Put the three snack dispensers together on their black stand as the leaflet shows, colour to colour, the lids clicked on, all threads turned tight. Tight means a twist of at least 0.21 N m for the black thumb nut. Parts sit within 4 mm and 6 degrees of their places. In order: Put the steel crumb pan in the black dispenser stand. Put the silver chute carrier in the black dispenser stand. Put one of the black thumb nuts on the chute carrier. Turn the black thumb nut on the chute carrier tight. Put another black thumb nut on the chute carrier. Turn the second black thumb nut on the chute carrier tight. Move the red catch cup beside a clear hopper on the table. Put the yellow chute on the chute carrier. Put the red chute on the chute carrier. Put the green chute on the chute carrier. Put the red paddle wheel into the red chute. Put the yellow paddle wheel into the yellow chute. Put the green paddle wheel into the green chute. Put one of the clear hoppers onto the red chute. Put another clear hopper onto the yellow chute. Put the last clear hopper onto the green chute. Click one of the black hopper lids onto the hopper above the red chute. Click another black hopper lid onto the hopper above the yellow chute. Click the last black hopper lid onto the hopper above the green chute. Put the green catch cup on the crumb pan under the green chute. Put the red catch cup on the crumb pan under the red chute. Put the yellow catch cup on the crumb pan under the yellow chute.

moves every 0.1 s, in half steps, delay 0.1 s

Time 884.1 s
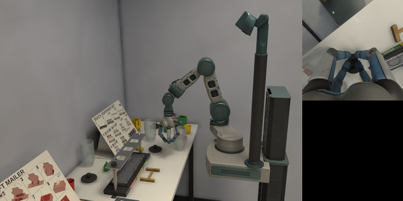C516 R520684667500600500400500501022t500480657i521500657m500521657r480500657e575573659

R455458499500432500500
R458462500500434500500
R456466501500434500500
R456468501500434500500
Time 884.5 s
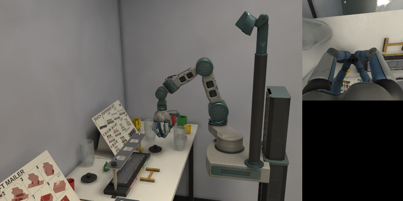C516 R509674667500600500415500447022t500480657i521500657m500521657r480500657e571573659

R456470501500434500500
R458472500500434500500
R456474501502434499500
R456476501502434499500
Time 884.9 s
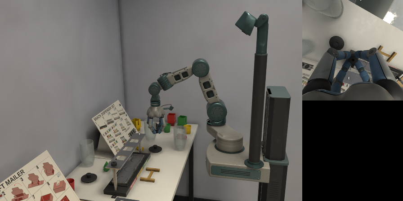C516 R501669667500600500445500416022t500480657i521500657m500521657r480500657e567574659

R458478500500434500500
R458480500500434500500e473514503
R458482500501434502500
R458484500500434500500
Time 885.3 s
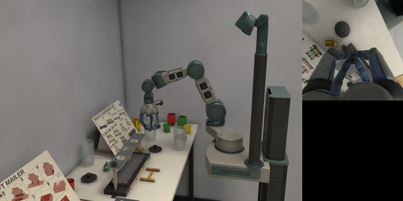C516 R492664667501600500492500400022t500480657i521500657m500521657r480500657e560576659

R455486499500434500500
R456492501500434500500
R460494501501436502500t500517491i471501482m500472483r529501482
R462500501501444502500
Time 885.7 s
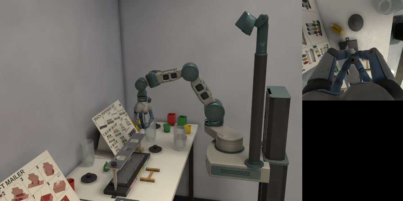C516 R481661667500600500546500411022t500480657i521500657m500521657r480500657e551580659

R468508500500452500500
R477516500500464500500
R487524500501478502500
R494522500501490502500
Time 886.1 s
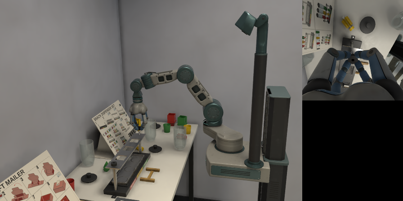C516 R476664667501600500568500426022t500480657i521500657m500521657r480500657e546582658

R498512501
hold
hold
hold
R502502499500486500500
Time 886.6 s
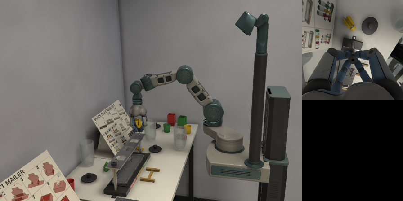C516 R476666667500600500570500428022t500480657i521500657m500521657r480500657e545583659

R502502499500472500500
R500504500500466500500
R500504500500464500500
R500504500500464500500
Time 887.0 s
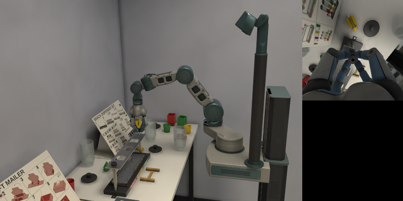C516 R476667667500600500580500441022t500480657i521500657m500521657r480500657e545583659

R502504499500466500500i471501483r530501482
R500508500500480500500
R500512500i471501483r530501482
R500512500i471501482r530501481
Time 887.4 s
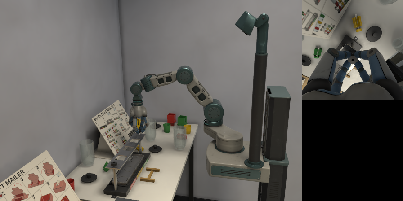C516 R476668667500600500592500460022t500480657i521500657m500521657r480500657e545584659

R500512500500500500500i471501482r530501481
Ri471501483r530501482
Ri471501483r529501482
Ri471501483r529501482
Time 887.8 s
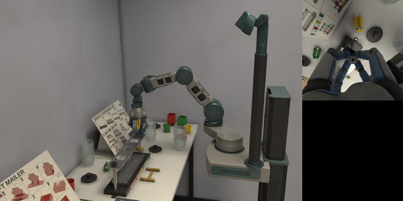C516 R476670667500600500592500460022t500480657i521500657m500521657r481500657e545584659

R502502499i471501482r529501482
R502502499500508500500i471501482r529501482
R502502499500548500500i471501482r529501482e503504501
R502502499500592500500i471501482r529501482
R502502499500614500500i471501482r529501482
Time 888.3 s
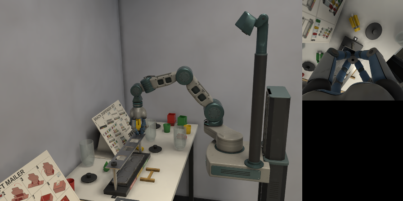C516 R476670667500600500580500440022t500480657i521500657m500521656r481500657e545584659

R502502499500618500500i471501482m499472483r529501482
R502502499500618500500i471501483m499472483r529501482
R502502499500620500500i471501483m499472483r529501482
R502502499500620500500i471501483m499472483r529501482
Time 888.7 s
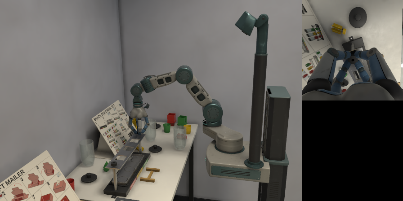C516 R476670667499600500495500400022t500480657i521500657m500521656r480500657e544583658

R502502499500618500500i471501482m499472483r529501482e500500500
R502502499500618500500i471501482m499472483r529501482
R502502499498618501500i471501483m499472483r529501482
R502502499497618499500i471501483m499472483r529501482
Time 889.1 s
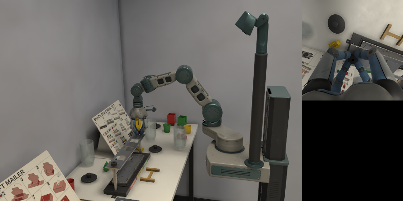C516 R476670667499600501427500432022t500480657i521500657m500521656r480500657e544583658

R501502497499618498500i471501483m499472483r529501482
R501502497500618500500i471501483m499472483r529501482
R501502497500618500500i471501483m499472483r529501482
R501502497498618501500i471501483m499472483r529501482e497498499
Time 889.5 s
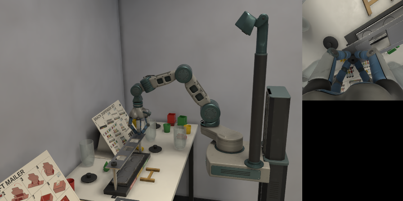C516 R476670667500600501401500513022t500480657i521500657m500521657r480500657e544581657

R501502497500618500500i471501483m499472483r529501482
R501502497500616500500i471501483m499472483r529501482
R499502498500616500500i471501483m499471483r529501482
R499502498498616501500t500517492i471501483m499472483r529501482
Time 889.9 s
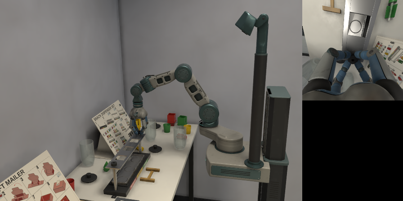C516 R476670667500600501456500590022t500480657i521500657m500521657r480500657e543580656

R500502500498618501500i471501483m499472483r529501482e500498500
R500502500500618500500i471501483m499472483r529501482
R500502500500618500500i471501482m499472482r529501482
R500502500501618502500t500517491i471501482m499472483r529501482
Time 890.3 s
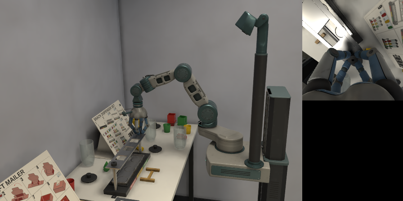C516 R476670667500600500531500595022t500480657i521500657m500521656r481500657e542580655

R500502500501616502500i471501482m499472483r530501482
R500502500500616500500i471501482m499472483r530501482e499498496
R500502500500610500500i471501482m499472483r529501482
R502502499500570500500i471501482m499472483r529501482
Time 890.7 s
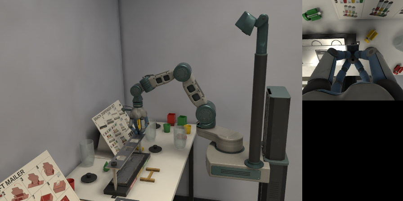C516 R476670667500600500593500538022t500480657i521500657m500521656r481500657e542578654

Ri471501482m499472483r529501482
Ri471501482m499472483r529501482
Ri471501482m499472483r529501482
Rt500513494i477501488m499478488r523501488
Rt500504498i492500496m500492496r508500496
Rt500499500i501500500m500501500r499500500
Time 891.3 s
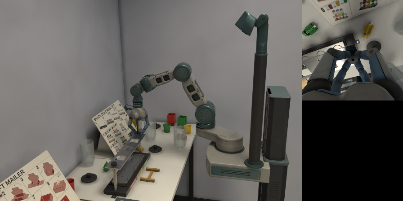C516 R476670667500600500598500518022t500480657i521500657m500521656r480500657e542578653

Rt500497500i503500500m500503500r497500500
Rt500495500i505500500m500505500r495500500
Rt500493500i506500500m500507500r492500500
Rt500494500i505500500m500505501r494500500
Rt500497500i502500500
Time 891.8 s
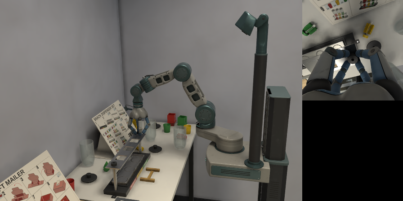C516 R476671667500600500598500518035t500473657i527500657m500527657r474500657e542578653

R498500501500492500500
R498500501500452500500
R500500500500410500500
R503498501500388500500
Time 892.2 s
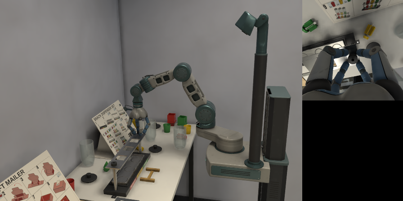C516 R476671667500600500595500533039t500471657i529500657m500529658r472500657e542578653

R501498502500384500500
R500500500500384500500
R500500500500386500500
R500500500500386500500e504508511
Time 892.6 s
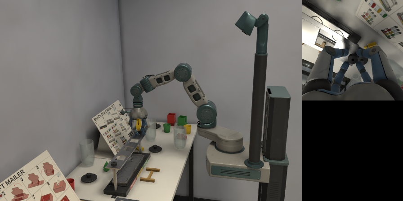C516 R476671667500600500538500592039t500471657i529500657m500529658r472500657e542579654

R500500500500384500500
R500500500500384500500
R499500498500384500500
R500500500500384500500
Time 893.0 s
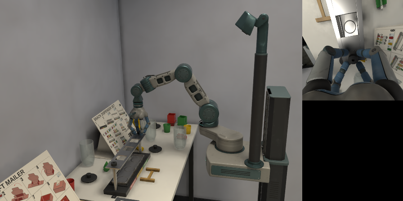C516 R476671667500600500455500589039t500471657i529500657m500529658r472500657e543580656

R501498502502386499500
R500500500502386499500
R499500498499384498500e502510506
R500500500499384498500
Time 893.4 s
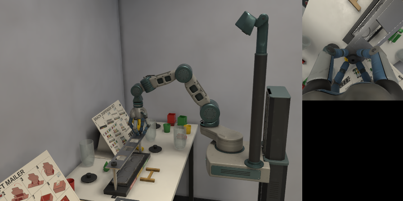C516 R476670667500600500403499523039t500471657i529500657m500529658r472500657e544581657

R501500502500386500500
R499498498500386500500
R500500500500384500500
R500500500500384500500
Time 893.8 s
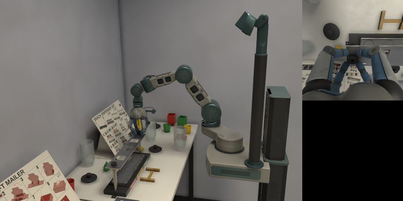C516 R476670667500600500419500441039t500471657i529500657m500529658r472500657e544582658

R500500500502384499500
R500500500502386499500
R500500500500386500500e505510507
R500498500500384500500
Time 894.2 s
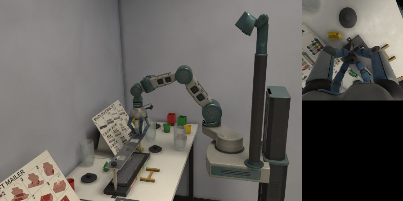C516 R476670667500600500492500400039t500471657i529500657m500529658r472500657e544583658

R501498502500384500500
R499500498500384500500
R499500498500392500500
R502500499500434500500
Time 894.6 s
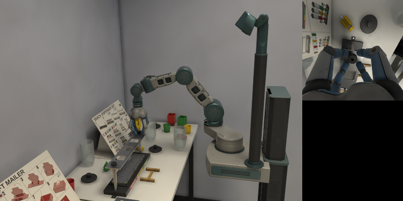C516 R476670667500600500578500437039t500471657i529500657m500529658r472500657e545584659

R500500500500476500500
hold
hold
Rt500505500i495500500m500495500r505500500
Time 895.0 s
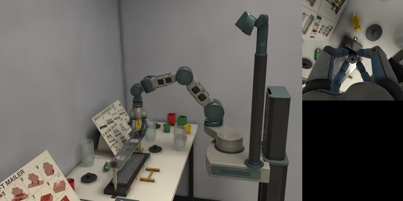C516 R476670667500600500589500454039t500471657i529500657m500529658r472500657e545585659

hold
Ri495500500m500495500r505500500
Rt500505500i495500500m500495500r505500500
Ri495500500m500495500r505500500
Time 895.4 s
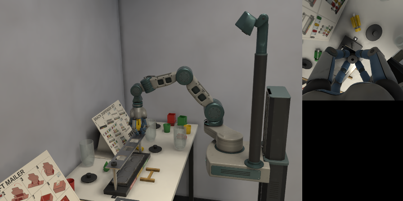C516 R476670667500600500589500454028t500476657i523500658m500523658r477500657e545584659

Rt500505500i495500500m500495500r505500500
Rt500501499i498500499m500499499r501500499
Rt500508496i487500494m500488494r512500494
Rt500515492i477500487m500477487r523500487
Rt500520489i470500481m500471482r530500482
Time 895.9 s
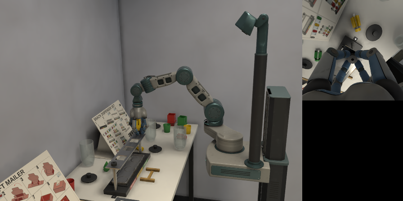C516 R476670667500600500589500454024t500478657i522500658m500521657r479500657e545584659

R502500499500508500500i471500482m500472483r528500483
R502498499500548500500r528500483
R502498499500592500500
R502498499500612500500
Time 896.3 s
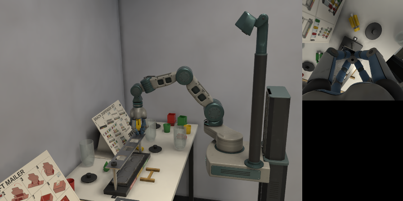C516 R476670667500600500581500441021t500479656i520500657m500520657r480500657e545584659

R502498499500616500500e502498499
R502498499500616500500
R502498499500618500500
R502498499500618500500
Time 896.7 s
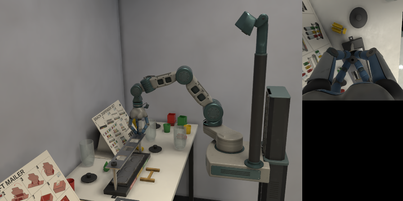C516 R476670667500600500499500400021t500479656i520500657m500520657r480500657e544583658

R502498499500616500500
R502498499500616500500
R502498499500618500500e500500500
R502498499500618500500
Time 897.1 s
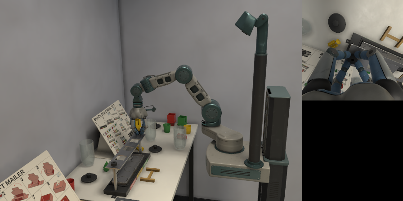C516 R476670667500600500423500436021t500479656i520500657m500520657r480500657e544582658

R502498499500616500500
R502498499500616500500
R504498499498616501500
R502498499498616501500
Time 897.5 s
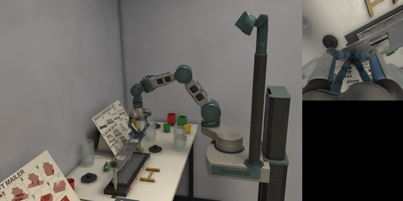C516 R476671667500600501402500518021t500479656i520500657m500520657r480500657e544581657

R501498497500616500500
R501498497500616500500
R501498497500614500500e502500499
R501498497500614500500
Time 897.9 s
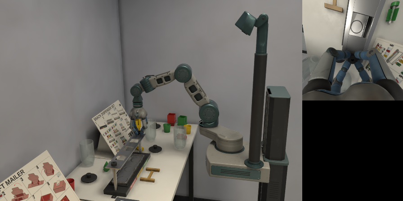C516 R476671667500600501441499581021t500479656i520500657m500520657r480500657e543580656

R501498497498616501500
R501498497498616501500
R501498497500616500500t500518491
R501498497500616500500
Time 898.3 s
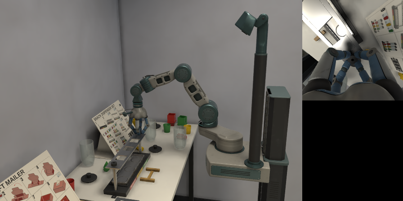C516 R476671667500600500533500594021t500479656i520500657m500520657r480500657e542579655

R501498497501616502500
R501498497501614502500
R501498497500608500500
R500498500500568500500
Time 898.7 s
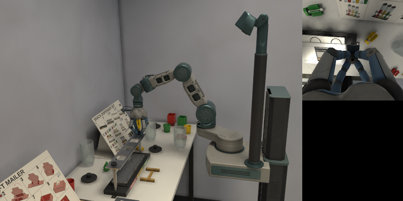C516 R476671667500600500589500546021t500479656i521500657m500520657r480500657e542578653

R500498500500524500500
hold
hold
Rt500514494i478500488m500479489r522500488
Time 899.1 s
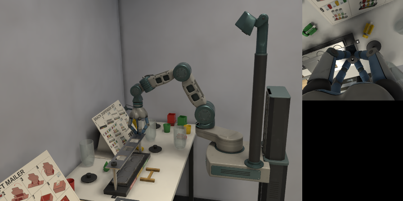C516 R476671667500600500598500517022t500479657i521500657m500520657r480500657e541578653

Rt500505498i492500497m500492497r508500497
Rt500499500i501500500m500501500r499500500
Rt500497500i503500500m500503500r497500500
Rt500495499i505500499m500505499r495500499
Rt500494500i506500500m500507500r493500500
Rt500496500i505500500
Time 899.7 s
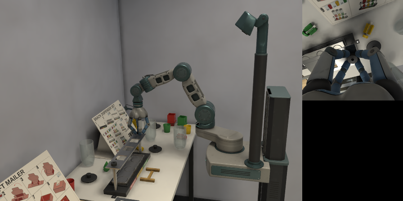C516 R476670667500600500598500518030t500475656i525500657m500524657r476500657e541578653

Rt500498501
R500500500500492500500i501500500m500501500r499500500
R500500500500452500500e505504509
R500500500500410500500
